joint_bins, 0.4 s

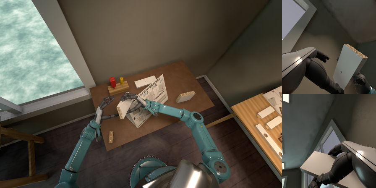R joints 76 21 -72 83 -138 -28 -98, 544 90 1210, -17 98 9, 67 4 74, 69, tips 15 5 125, 21 89 125, 4 90 125. L joints 78 58 -76 97 44 31 85, 568 146 1185, 13 -99 -7, -67 -4 -75, 96, tips 15 10 123, 21 -103 125, 4 -104 125. Torso joints 284. Base. Camera 273 151 1910, 40 -22 -89, -35 -93 7

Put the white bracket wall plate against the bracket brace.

128 129 127 127 128 126 130 144 128 128 128 128 128 128 128 128 128 128 126 128 127 128 127 128 255 128 128 128 128 128 128 128 128 128 128 137 112 128
